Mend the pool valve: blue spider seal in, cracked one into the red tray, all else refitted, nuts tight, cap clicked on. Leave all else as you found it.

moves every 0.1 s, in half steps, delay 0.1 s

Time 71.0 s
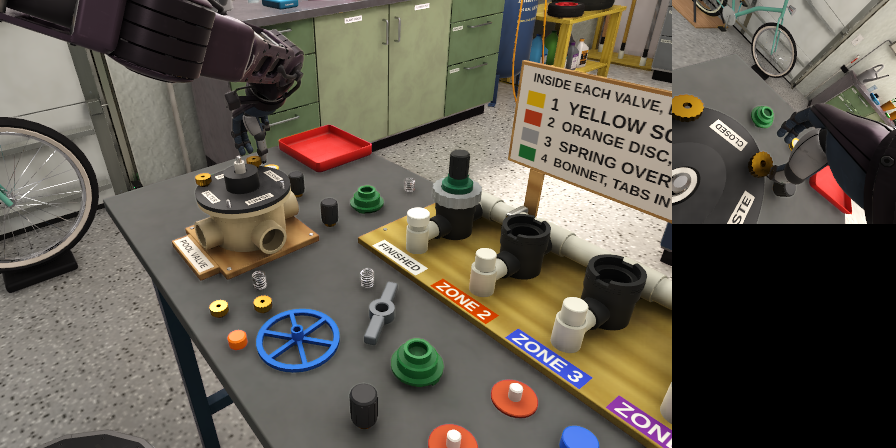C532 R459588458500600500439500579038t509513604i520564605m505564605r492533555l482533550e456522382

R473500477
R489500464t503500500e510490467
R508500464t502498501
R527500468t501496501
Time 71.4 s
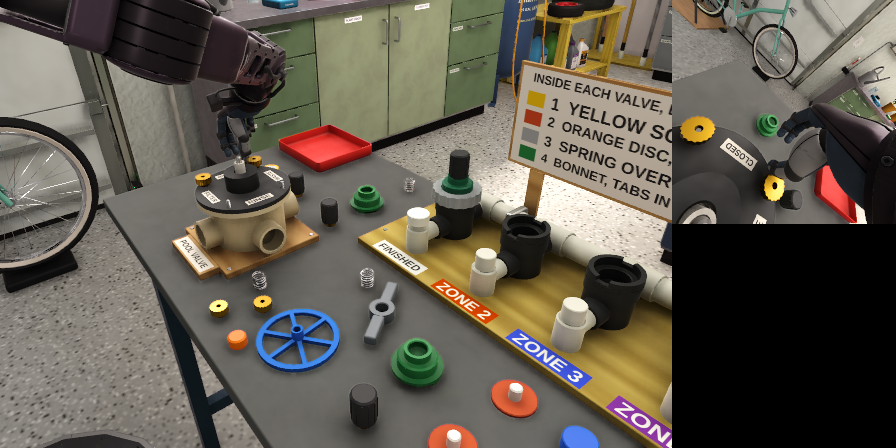C532 R453588455500600500439500579032t513519604i520564605m505564605r492533555l482533550e457521377

R542498477t498495501
R541498486t497504500i500495500m500495500
R522498493t498501500
R505498497m500495500
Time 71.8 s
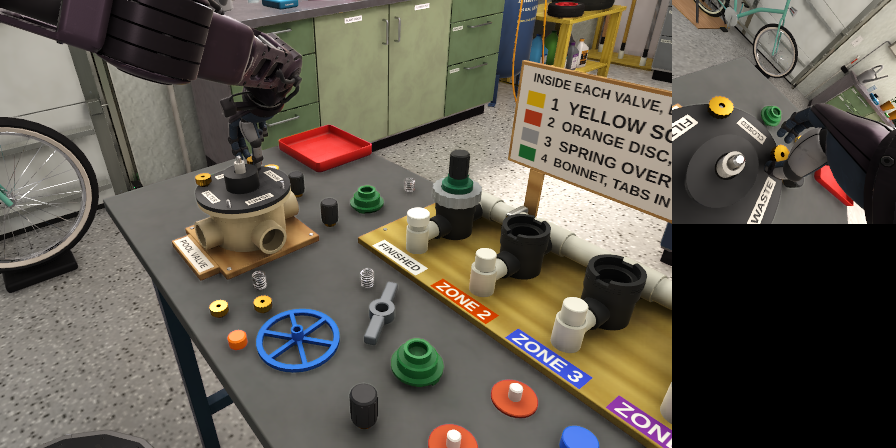C532 R460588449500600500439500579034t514516605i520563605m505563605r492533555l482533550e458520374

Ri500496500m500495500
Ri500496500m500495500
Ri500496500m500495500
Ri500496500m500495500
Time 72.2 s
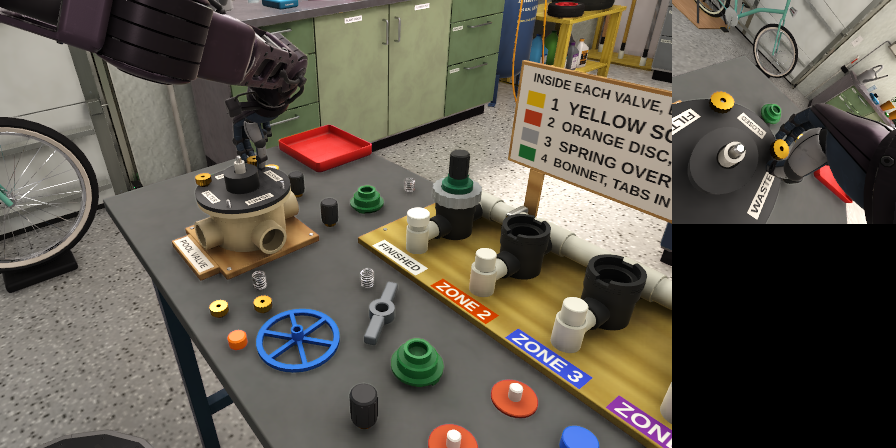C532 R461588449500600500439500579027t513517605i520557605m505556605r492533555l482533550e458520374

Ri500496500m501500500
Rt500502500i499499500m500499500
Rt500507499i499499500m500497499
R499500498500480500500t500511498i499497499m500495498r500501498l500500498
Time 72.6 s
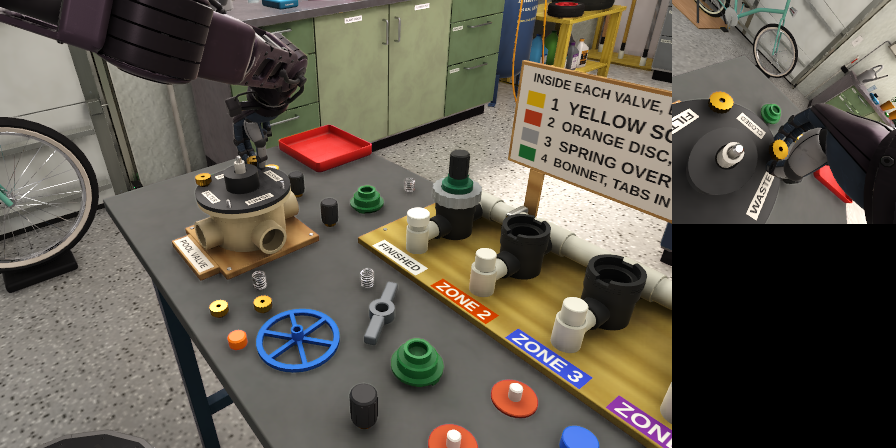C532 R461588449500600500439500579025t513517605i521554605m505555606r492533555l482533550e458520374

R499500498500448500500t501512497i499495498m500494497r500500497l501500498
R498496501500440500500
R498492501500460500500t501509498i499493498m500492497r500500498l501500498
R497490499500482500500m500493498r500500498
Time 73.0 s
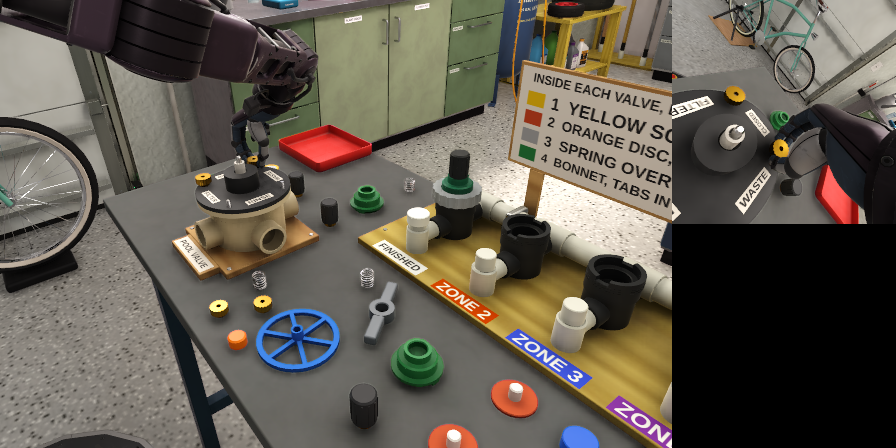C532 R461588449500600500420499560017t513524604i520554605m505554605r492534553l483533548e457521381

Rt500509498r500500498l500500498
Rr500500498l500500498
Ri499495499r500500498
hold
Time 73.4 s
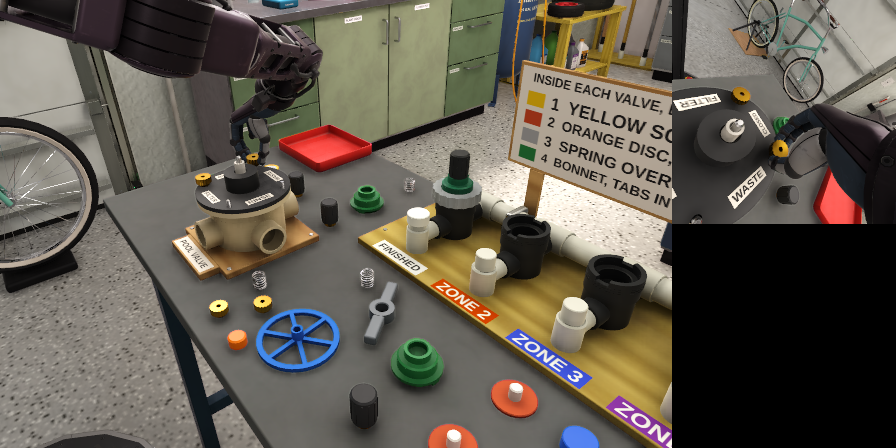C532 R461587449499600501415499553017t513523604i520553605m505553605r492533550l482533546e456521383

R499494498r500501498l500501498
R499484498499502498500
R495474503499506498500
R483468518500518500500
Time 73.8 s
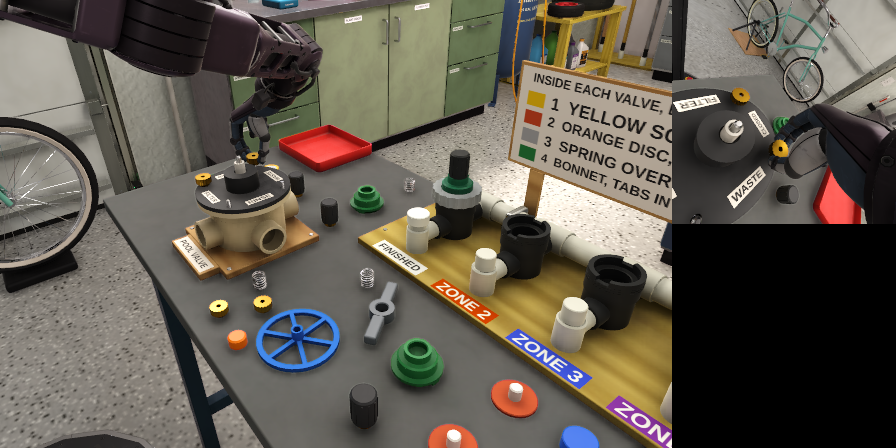C532 R461586449500600500416500554017t513523604i520554605m505553605r492534548l482534544e457520382

R472470535500530500500r499501499l500501499e508484490
R464480547500536500500e504490500
R460492552500538500500e500496507
R459500555502538499500e497502514
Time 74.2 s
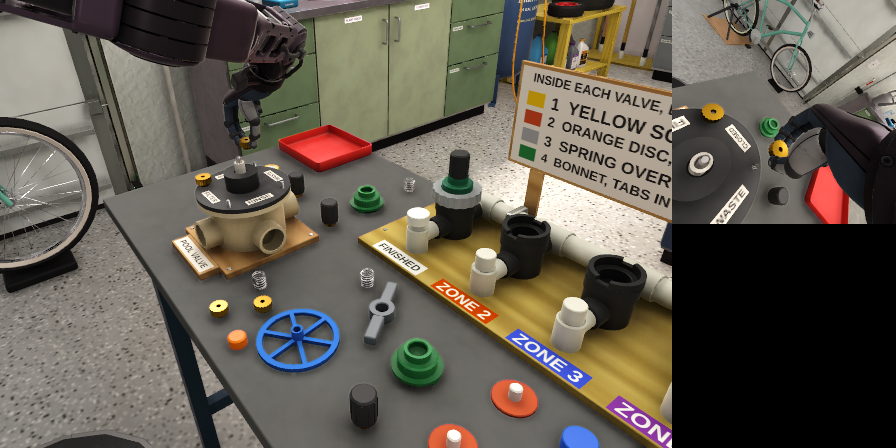C532 R457580455500600500427500568017t513523604i520553605m505553605r492535547l482535543e458518381

R460506552502538499500e496502517
R459512550501538502500
R462514551501538502500
R462516551500538500500
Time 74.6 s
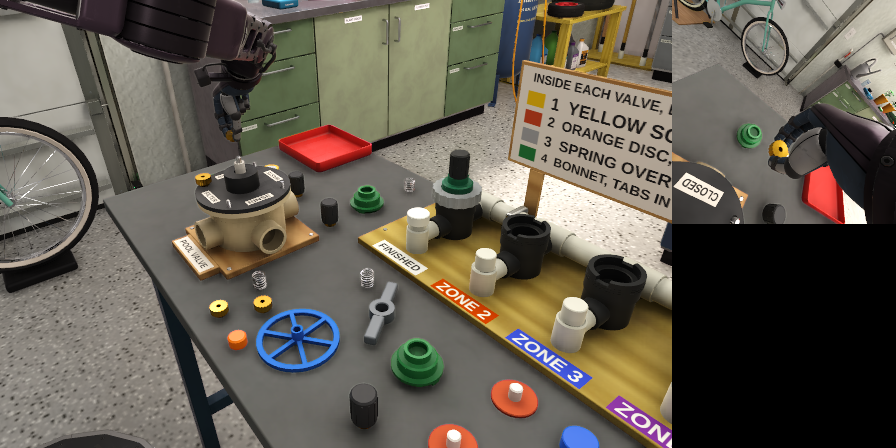C532 R449582466500600500448500585017t513523604i520553605m505553605r491535547l482535543e457518385

R460520549500538500500
R462522548502538499500
R464524547502540499500
R464528547500540500500
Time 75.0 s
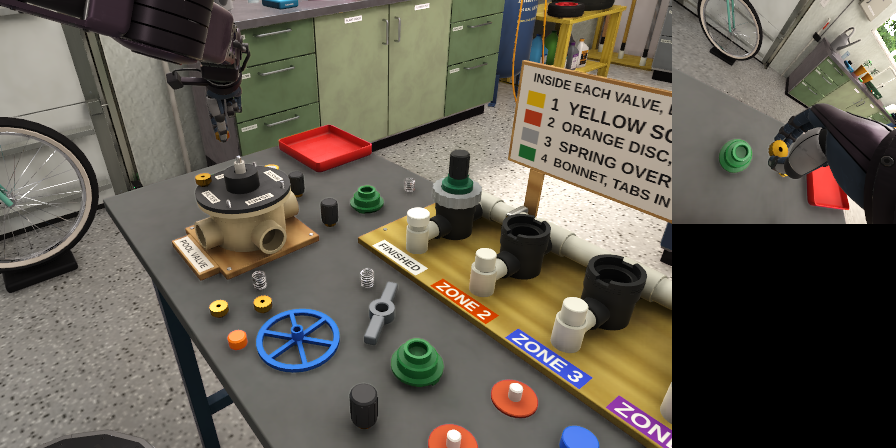C532 R442586476500600500472500596017t513523604i520553605m505553605r491535547l482535543e454521392

R464532544500538500500
R466536543500538500500
R468540542500540500500
R472542537502540499500
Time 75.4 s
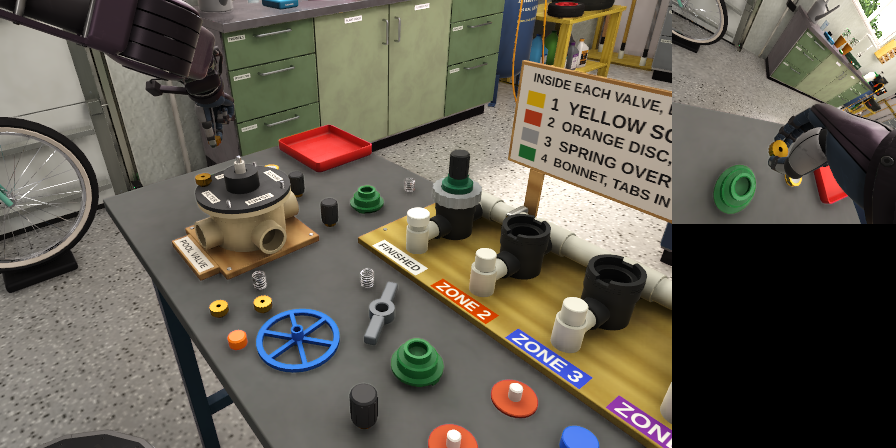C532 R435593486500600500499500600017t513523604i520553605m505553605r491535547l482535543e447527400

R473548532501540497500
R479554526499538498500
R482556521500536500500
R489552512500532500500
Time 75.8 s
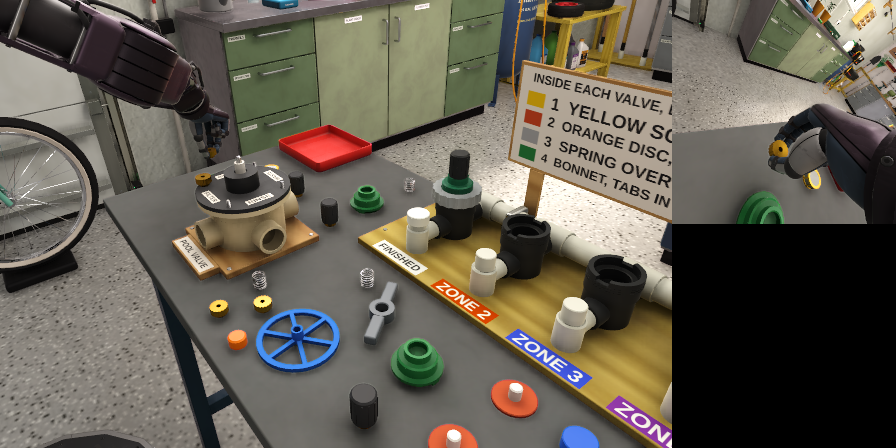C532 R430603493500600500527500596017t513523604i520553605m505553605r491535547l482535543e435536408

R493544504501524497500
R497530499t499510497r500501500
R497518499500504500500
R497510499
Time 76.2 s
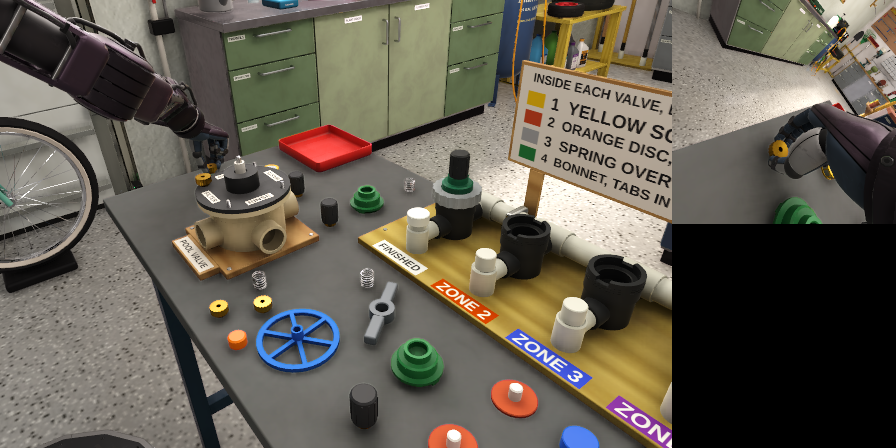C532 R429612495500600500542500591017t513523604i520553605m505553605r491535547l482535543e426541412

hold
hold
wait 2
R500498500
R502498499
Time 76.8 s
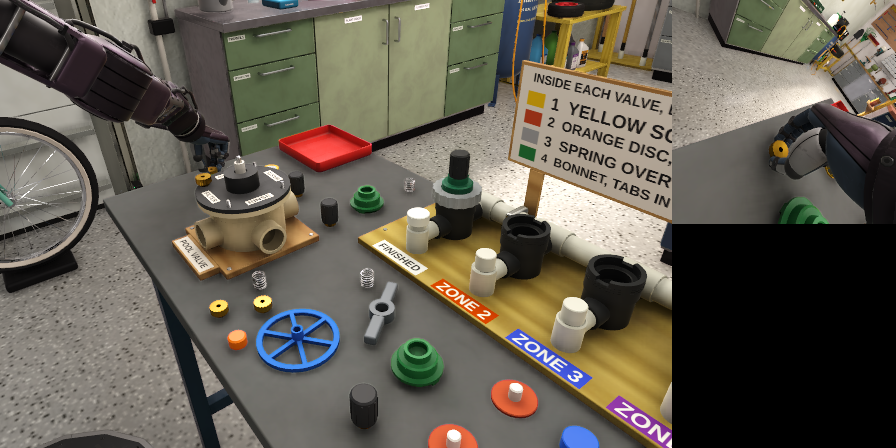C532 R428613495500600500543500590017t512523604i520553605m505553605r491536547l482535543e425542412

hold
hold
Rt501510498i500496499
Rt501505499i500498499m500497499
Rt500499500i500501500m500501500
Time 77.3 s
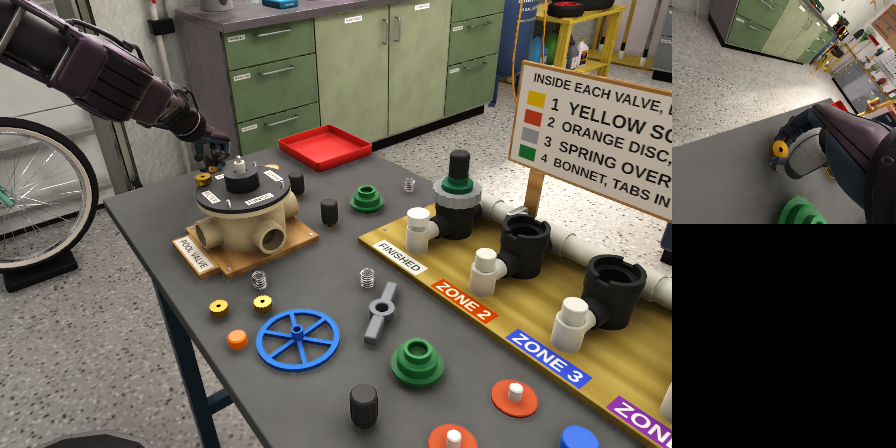C532 R429613495500600500543500590017t512523604i520553605m505553605r491536547l482535543e426542412

Rt500498500i500503500m500503500
R497496499t499496500i499504500m500504500
R497484499t500492500i500510500m500510500r500500501l500500501e513490499
R499466498500498500500t500494500i500508500r500497503l500499502
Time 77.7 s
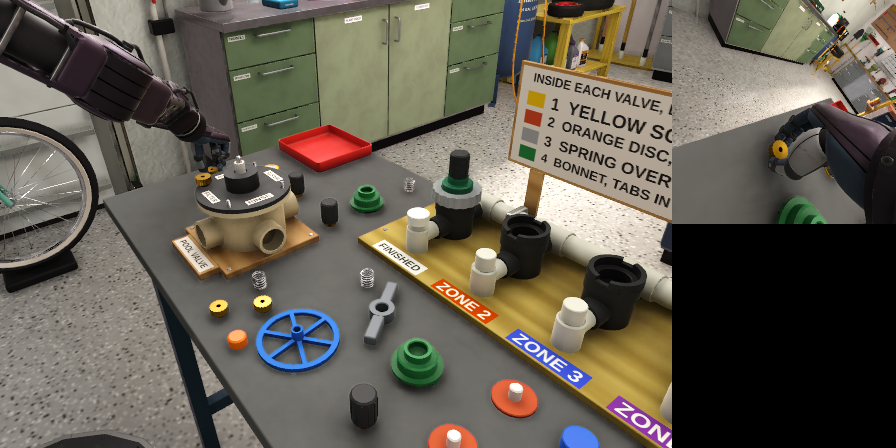C532 R429613495500600500543500590022t512521604i520556605m506555605r491536547l482535543e426542412

R502444484500494500500m500506500r500498505l500498505
R506426465500488500500r500499503l500499503
R513418439500484500500r500500502
R516422418500482500500r500500502l501500501
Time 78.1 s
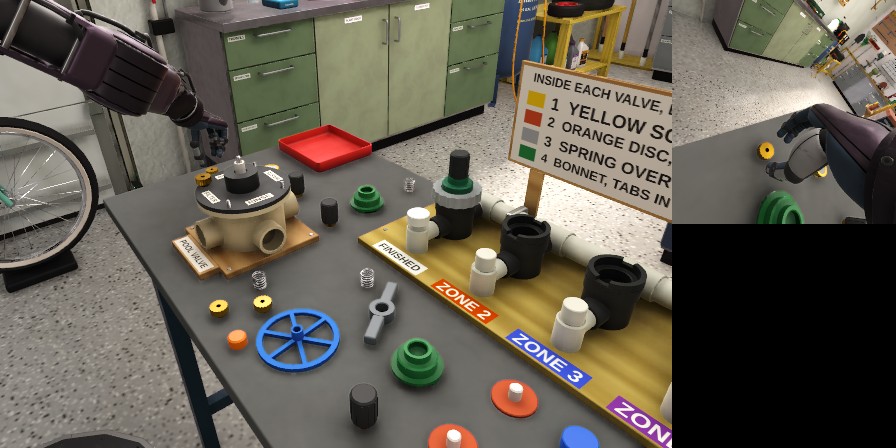C532 R430603492500600500539500592036t512515604i520564605m506564605r492534551l482533547e434538407

R520434406500482500500
R520444399500482500500l500500501e567458402
R521452396498482501500r500500502l500500501
R522458393498482501500l500500501
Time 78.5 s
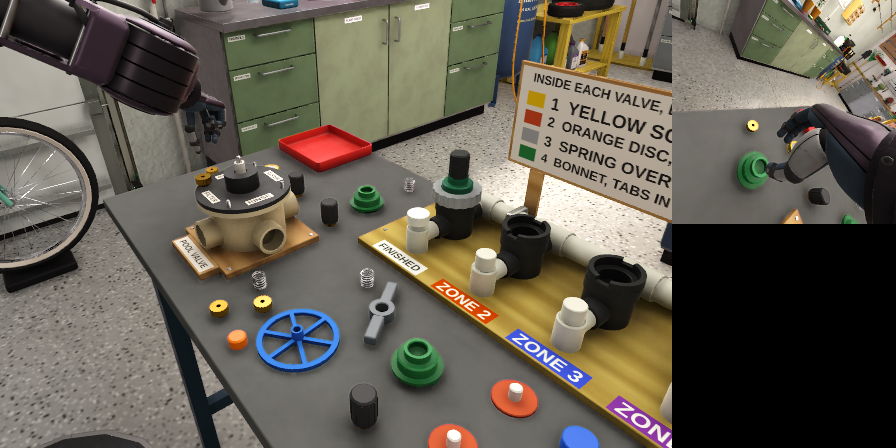C532 R434589473500600501527499596036t512515604i520564605m506564605r492534553l482533548e449532388

R522466390498482501500r500500502l500500501
R523476388498482501500l500500501
R522488390498482501500l500500501
R520500399500484500500
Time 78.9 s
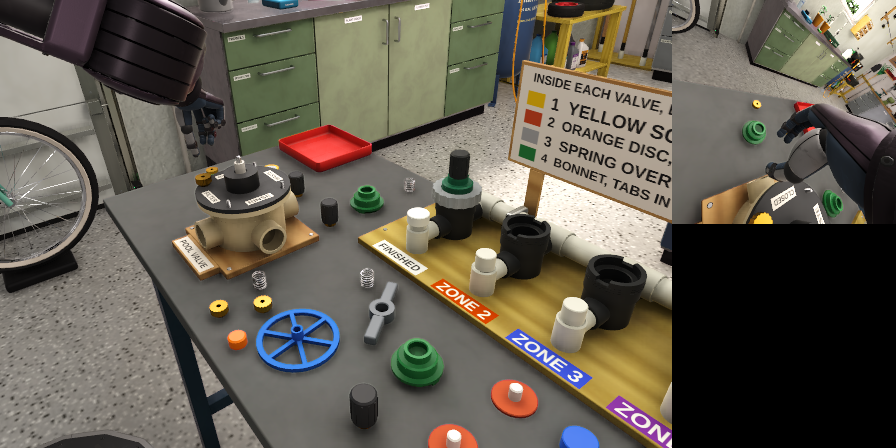C532 R439582451500600500515500599036t512515604i520564605m506564605r492534555l482533549e457522366

R514516429500488500500
R506532458498492501500l501500501
R504536483
R500530496t500505500i500495500m500495500
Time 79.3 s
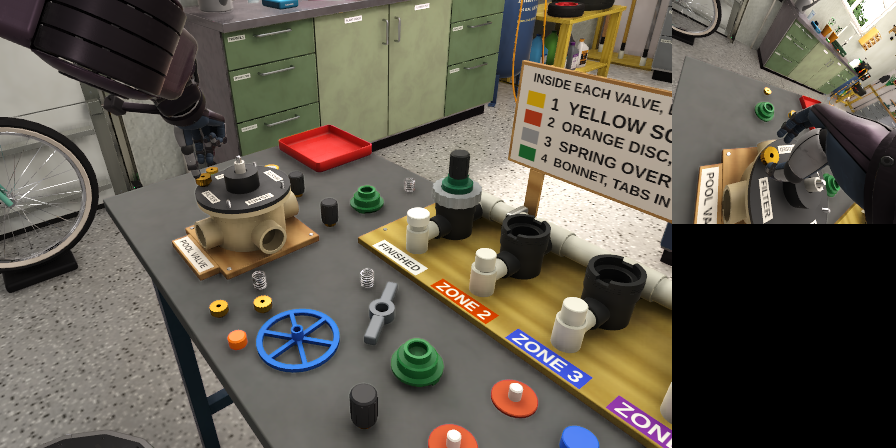C532 R442584436500600500506500600036t512515604i520564605m506564605r492534555l482533550e457516352

R498516501
Rm500495500
Rt500503500i500495500m500495500
R498498501500498500500t500503500i500495500m500495500
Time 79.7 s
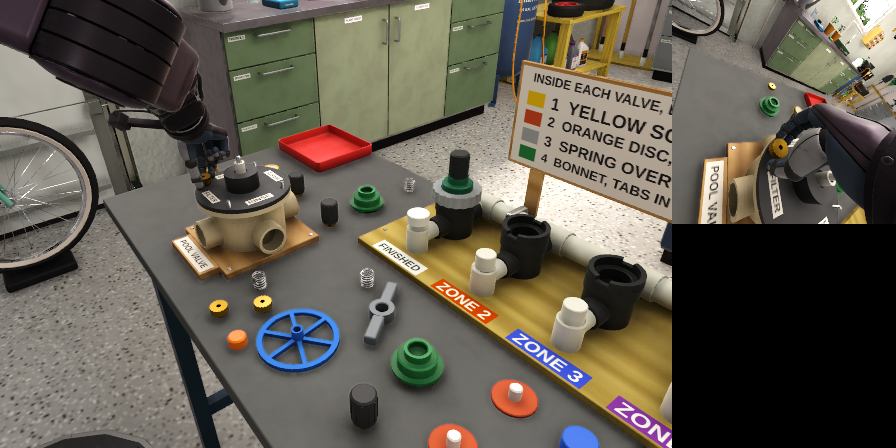C532 R442588435500600500506500600028t512519604i520559605m506559605r492534555l482533550e457518352

Rt500503500m500495500
Rt500503501i500501500m500499500
Rt500503501i500501500
Rt500504500
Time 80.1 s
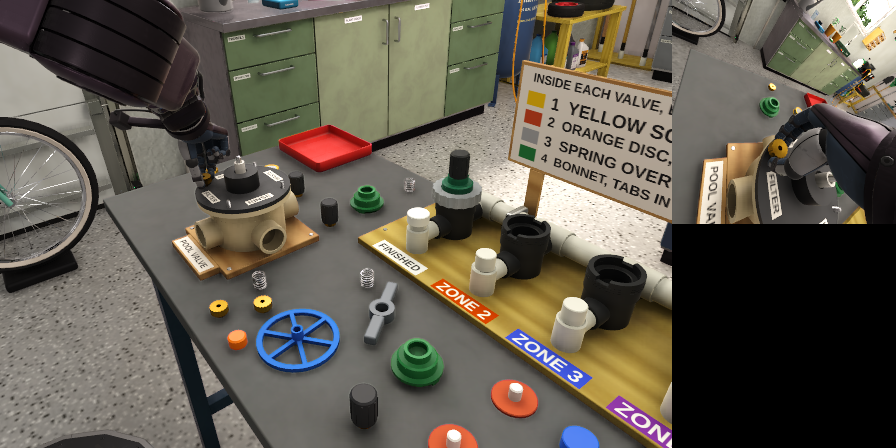C532 R442588435500600500505500600021t512522604i520556606m506555606r492534555l482533550e457518352

Rt500506500
R498500501499486498500t500507500
R496500500499460498500t501508498i499496499m500495498e515470516
R497500502500442500500t502520492i498489497m499488495r500500498l500500498
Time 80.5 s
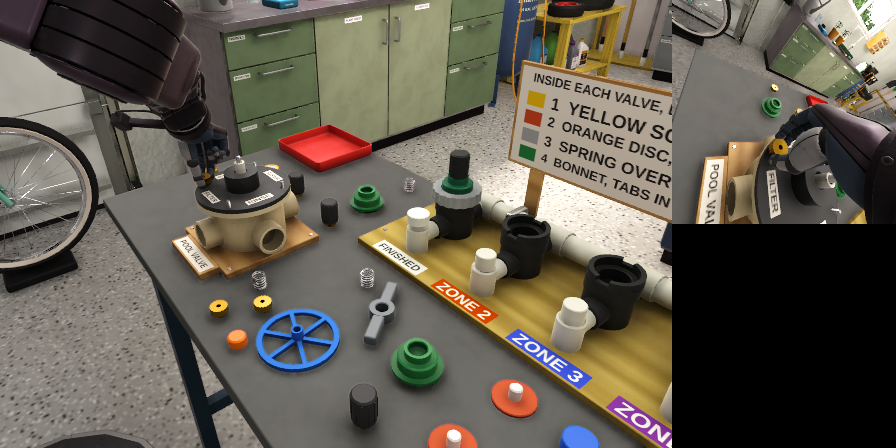C532 R442588435500600499498501600019t513525605i520558606m506557606r492534555l482533550e457517353

R498500501501436502500t504530485i498482494m499482492
R500500500500434500500t504533483i498482494m499481491r500500497
R498498501499434498500l501500498
R498498501500434500500i497482494r500500498e499514524
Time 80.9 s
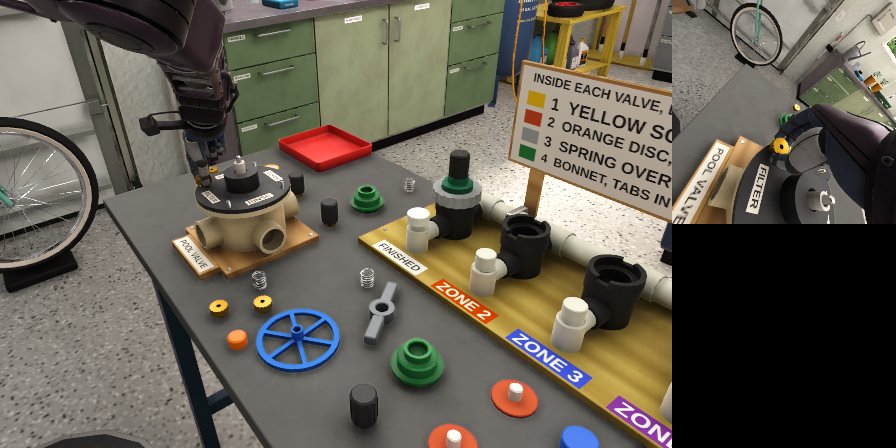C532 R443589435500600500454501589015t513528604i521556605m505555605r492534553l482533548e461510359

R497498502501424502500r500500498l501500498
R496498500501404502500t503530484i497483494m499483492
R496498500500418500500t501516495i498492498m500491497
R496498500500458500500t501500500i500501500m501500500r500500501l500500501
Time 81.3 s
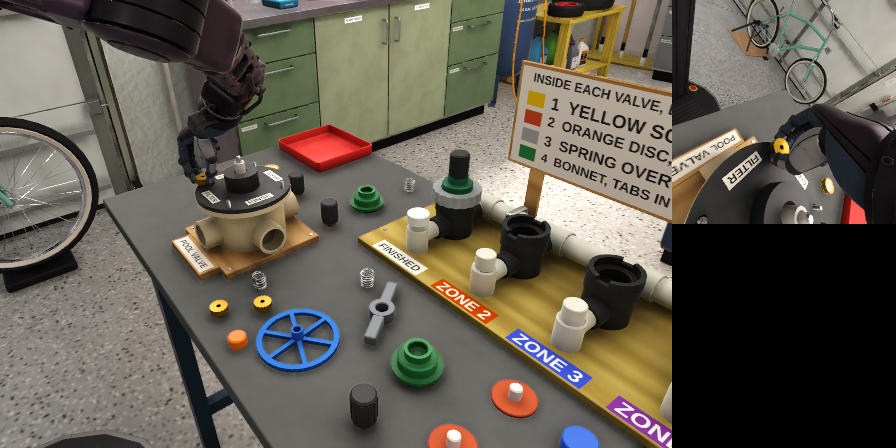C532 R443588435500600500413500550015t512527604i521555605m503554605r492534551l483533546e461513367

R497498499502512499500t501498500i500503500m501503500
R496500498501560497500t501497500i501505500m500505500
R494498499500564500500t500489500i500511500m500510500r500500501l500500501
R492498503501536502500t500489500i500508500r500500502l500500501
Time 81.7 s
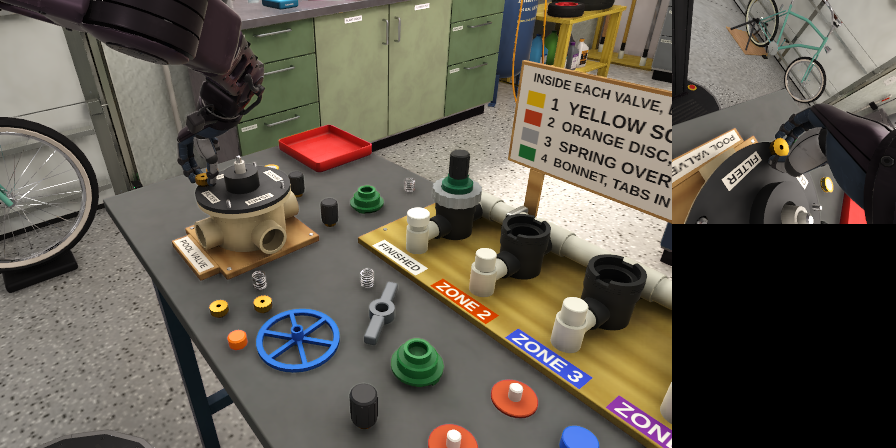C532 R443588435501600500422500562022t513524605i521559605m505558605r492534552l482533547e460514366

R494500506t500492500i499503500m501504500l500500501
R496500505r500500502l500500501
Rl500500501
Rr500500501l500500501
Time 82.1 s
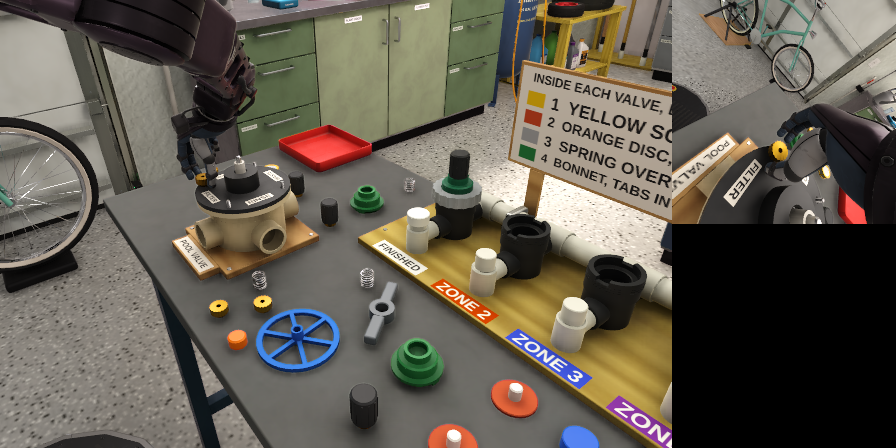C532 R442588436500600500428500569037t513514605i520564605m505564605r492533554l482533548e461513364

Rt500501500l500500501
R496500505l500500501
R494500523
R490502540
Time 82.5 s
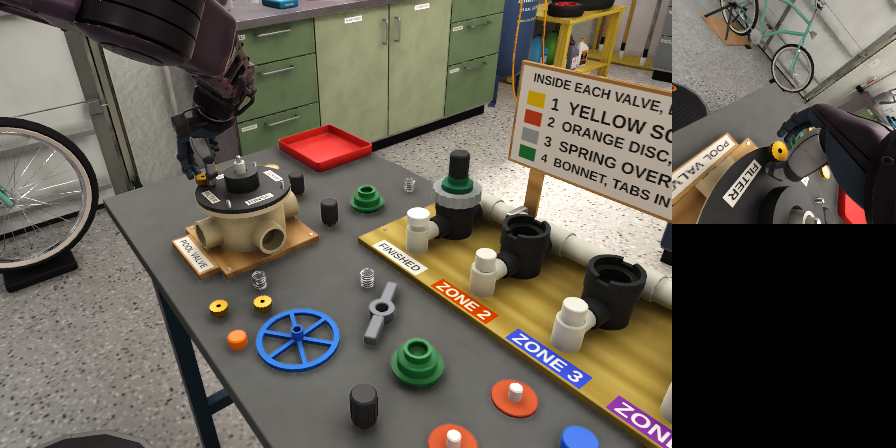C532 R442588437500600500428500569036t513515605i520564605m506564605r492533555l482533550e461513364

R481500541
R472500530
R464500514
R462498496t503505500e502492503
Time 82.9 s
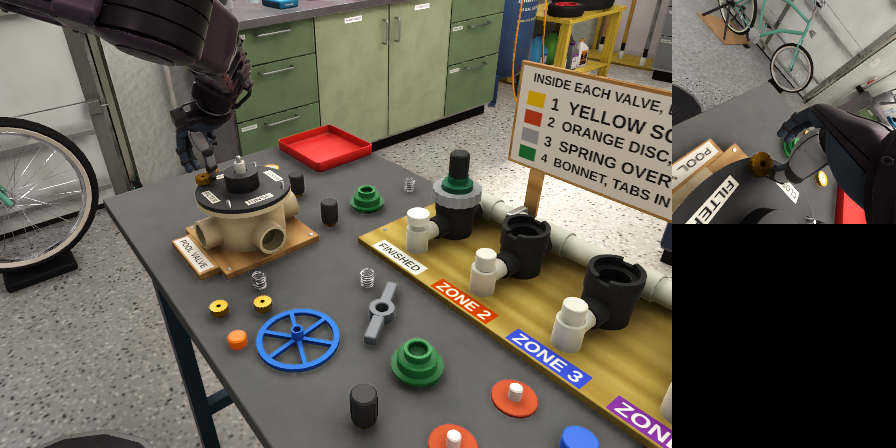C532 R439589444500600500428500569039t509512605i520564605m506564605r492533555l482533550e460515370

R469498477t505504500
R484500465t506502500
R507502462t505499500
R523502469t503496500
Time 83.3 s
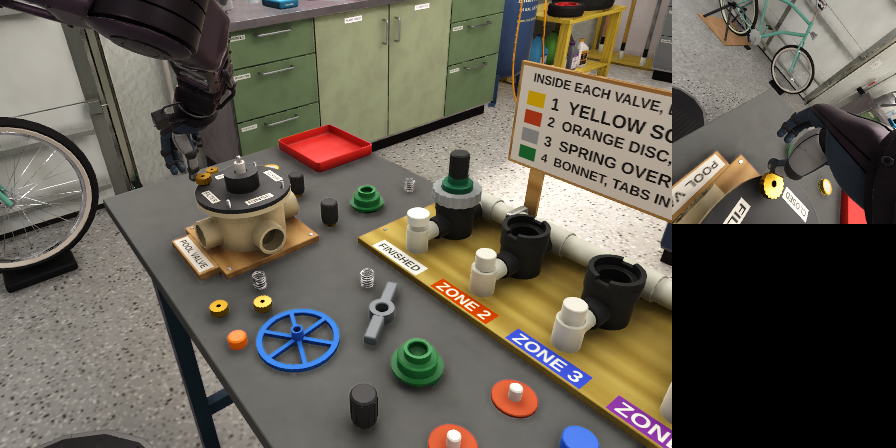C532 R434588440500600500428500569031t514521604i520564605m506564605r492533555l482533550e461513369

R532500484t500493500
R534500504t498493501
R524500523t496494501
R510500534t494497500
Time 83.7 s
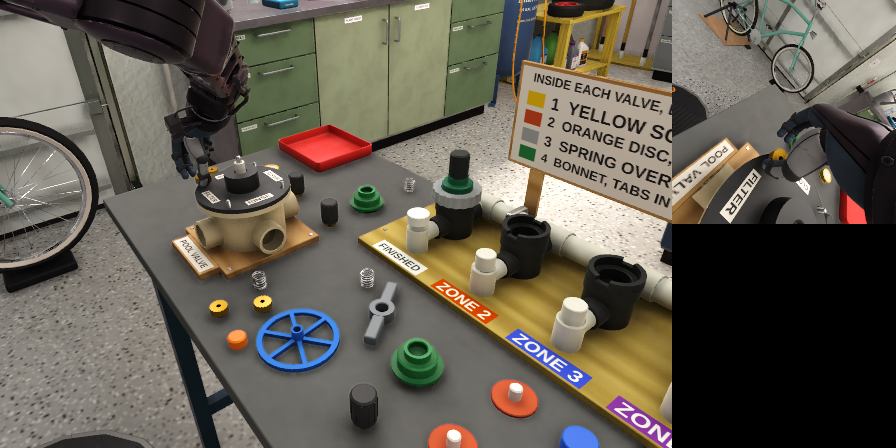C532 R440588437500600500428500569038t518514604i520564605m506564605r492533555l482533550e461513365

R491500537t493501500
R473498532t495504499
R462498515t498506500
R462498496t501507500
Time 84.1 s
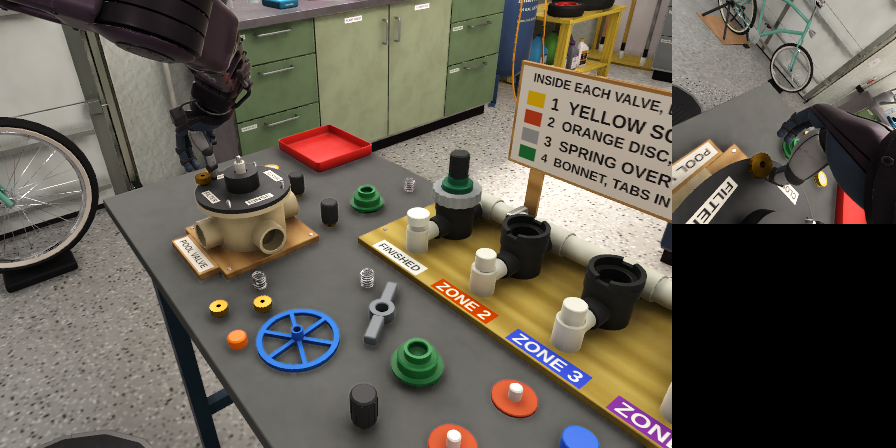C532 R438588444500600500428500569041t509510604i520564605m506564605r492533555l482533550e460514371

R473498477t502505500
R487500465t504503500
R505500463t505500500
R521502470t504496501
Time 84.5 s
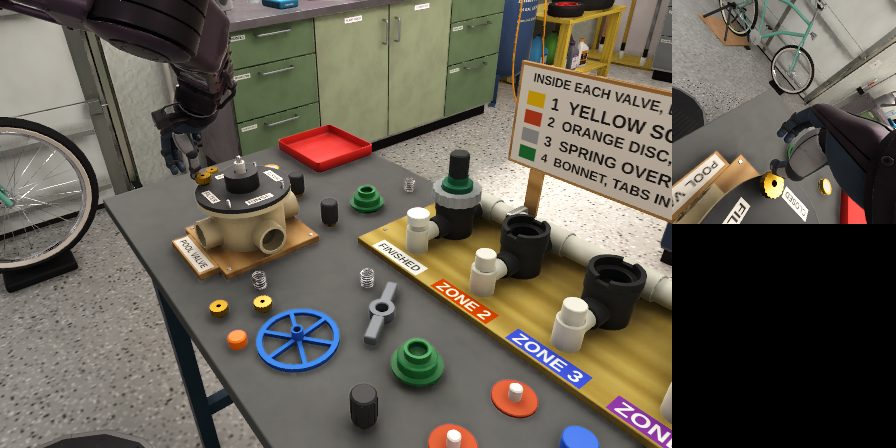C532 R434588440500600500428500569030t510522603i520564605m506564605r492533555l482533550e460514368

R533502486t502492501
R537502502t498490501
R529500522t496491501e501498521
R511500536t494495501
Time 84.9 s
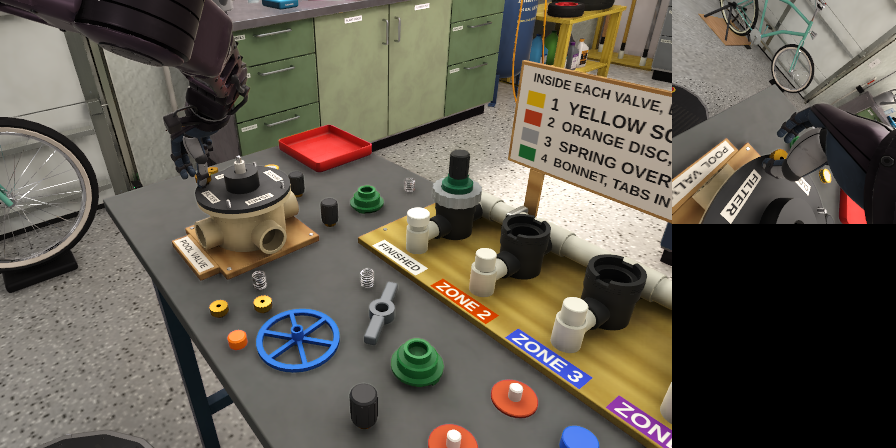C532 R440588437500600500428500570037t518514604i520564605m506564605r492533555l482533550e460514365

R491500537t494499500
R475498531t495503500
R464498514t498506500
R462498496t501507500
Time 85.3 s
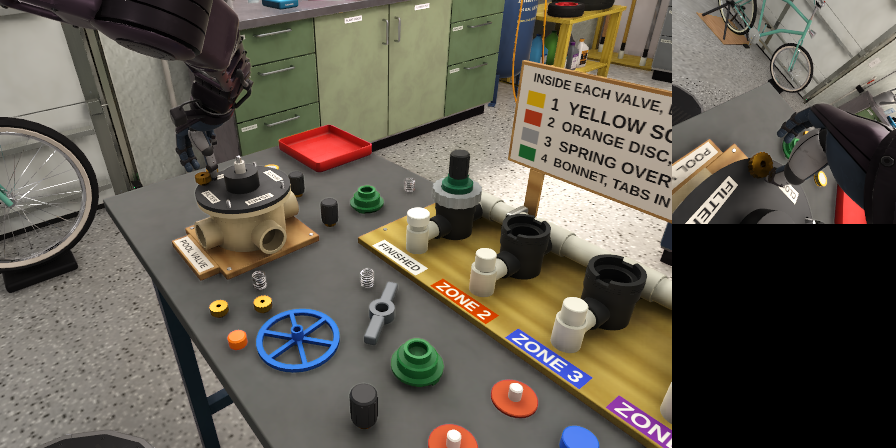C532 R438588444500600500428500569043t509509605i520564605m506564605r492533555l482533550e460514371

R470498476t504507500
R484500465t506504500
R507502462t505500500
R523502469t504496500
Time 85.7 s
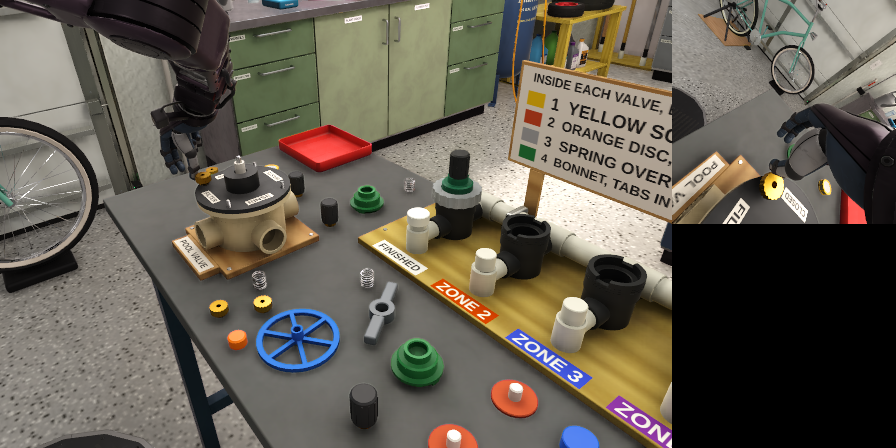C532 R434588440500600500428500569030t512521604i520564605m506564605r492533555l482533550e461513369

R537500483t501493500
R539498498t498493501
R524498504t496495500
hold
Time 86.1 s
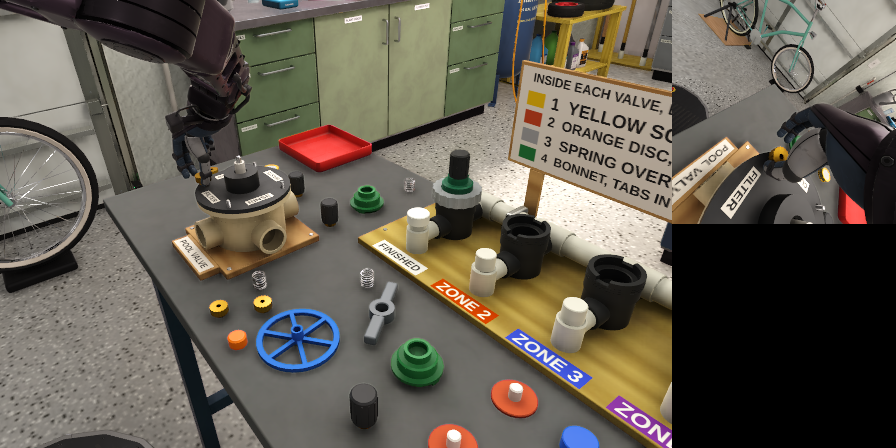C532 R441588437500600501428499570037t515514604i520564605m506564605r492533555l482533550e461513365

Rt498500500
R497498499t499501500
Rt500502500
R499500510
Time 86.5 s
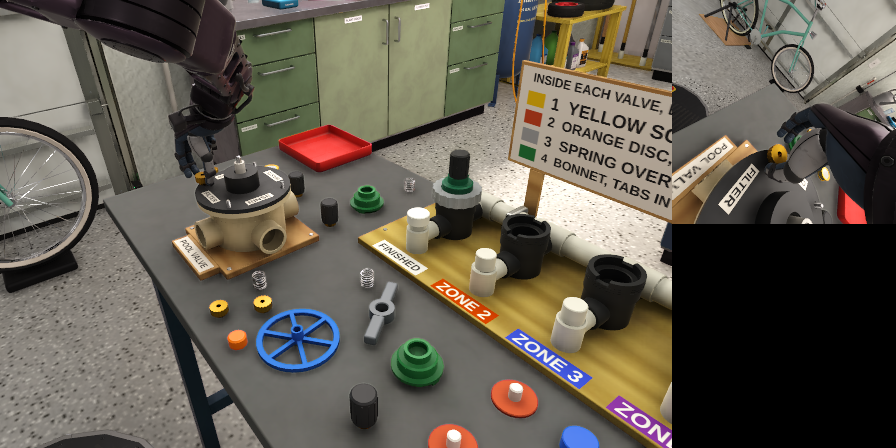C532 R441588437500600500428500569038t513514604i520564605m506564605r492533555l482533550e461513365

R498500527
R492500536
R480500535
R468500521t502504500e501498523
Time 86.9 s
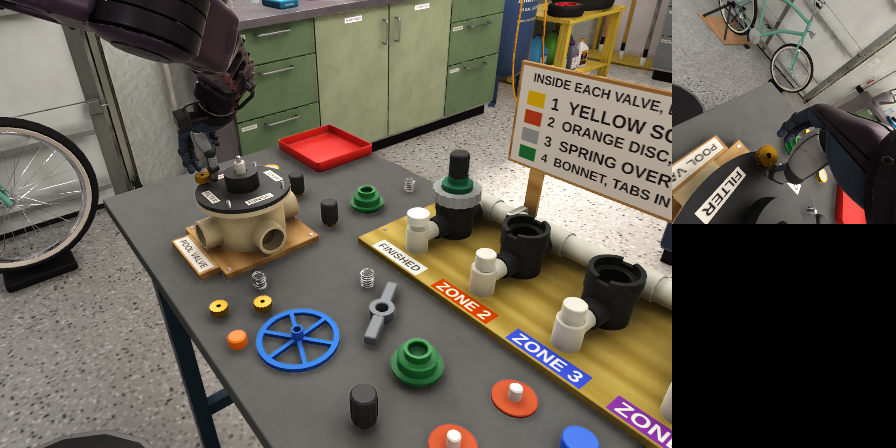C532 R441588442500600500428500569039t511512604i520564605m506564605r492533555l482533550e460514368

R460498504
R467498486t503503501
R479500471t503501501
R496500464500500500500t503499501
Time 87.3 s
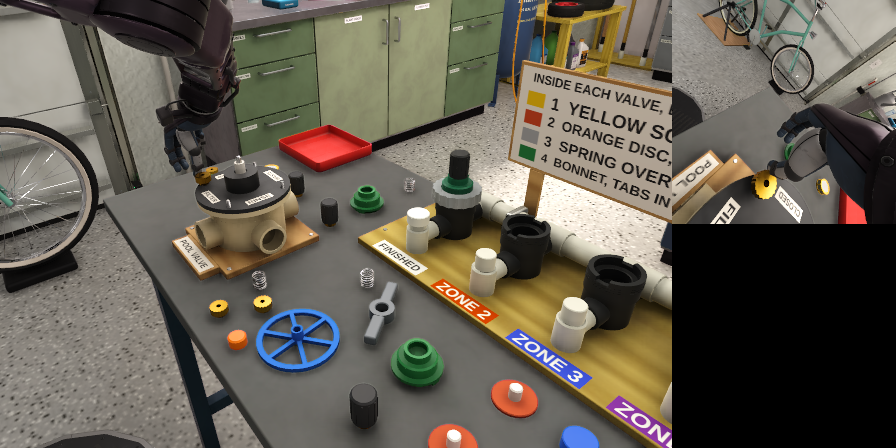C532 R434588442500600500428500569033t512518604i520564605m506564605r492533555l482533550e461513371

R514500467t501497500
R527500480t500495500
R534500497t498495500
R529500515t497496500
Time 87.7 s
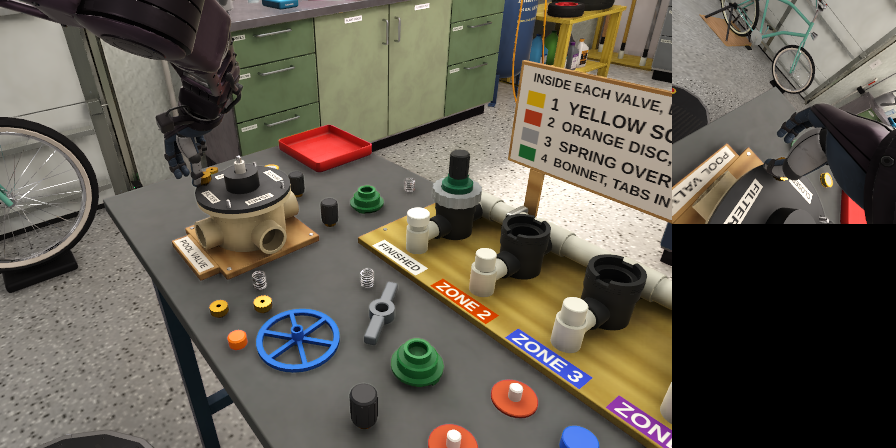C532 R438588436500600500428500569036t516516605i520564605m506564605r492533555l482533550e461512365

R515500531t496499500
R498500537
R481500534t498503500
R468498521t500504500
